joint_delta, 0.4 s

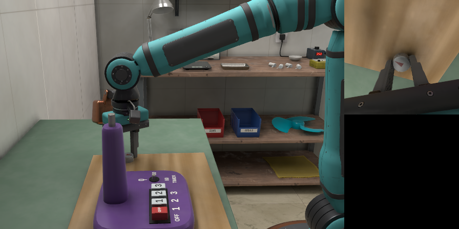R joints 26 1 111 0 68 54, 587 -255 30, 0 0 -100, 98 17 0, 30. Camera 846 565 425, -41 -86 -32, -90 43 0

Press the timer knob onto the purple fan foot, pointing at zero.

R499488494501520243470
